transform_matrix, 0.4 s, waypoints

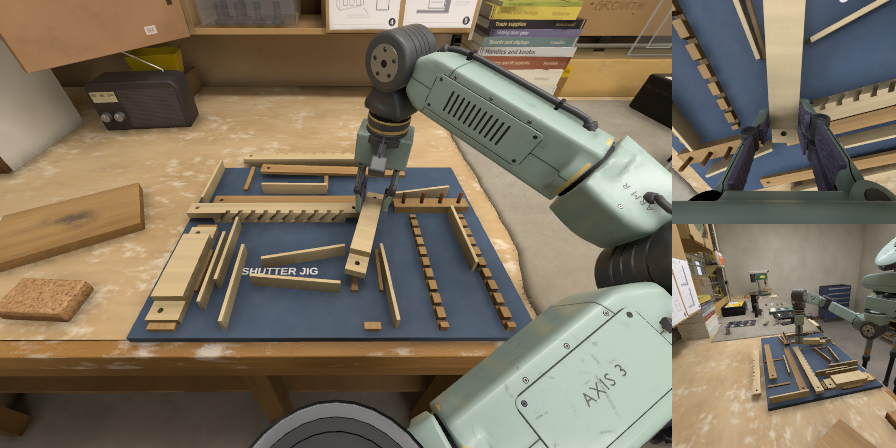R 661 -70 85, 4 5 -100, 25 97 6, 33. Base. Head 0 44. Camera 238 0 431, 72 0 -69, 0 -100 0
matrix: -0.966 0.255 0.045 0.661 0.257 0.965 0.050 -0.070 -0.031 0.060 -0.998 0.085; gripper: 0.033
base: 0.000 0.000 0.000
head: 0.001 0.767

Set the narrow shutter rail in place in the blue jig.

matrix: -1.000 0.008 0.024 0.607 0.010 0.997 0.077 -0.056 -0.024 0.077 -0.997 0.070; gripper: 0.021
head: 0.002 0.767
